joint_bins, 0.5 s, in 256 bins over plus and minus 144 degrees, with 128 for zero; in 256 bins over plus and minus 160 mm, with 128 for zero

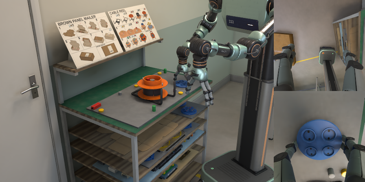R joints -39 42 110 34 -67 -88, 221 -398 27, 0 0 -100, -23 97 0, 112, tips 0 -66 146, 12 63 147, -12 63 147. L joints 53 0 54 0 -107 90, 657 236 269, 0 0 -100, 0 -100 0, 126, tips 0 75 145, 12 -74 147, -12 -74 147. Torso joints 903. Base. Camera 1536 1170 853, -47 -79 -40, -85 52 -4

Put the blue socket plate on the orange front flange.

131 134 134 133 122 145 197 128 128 128 128 128 128 128 128 128 128 128 128 128 128 128 255 128 128 128 128 128 128 128 128 128 128 128 128 128
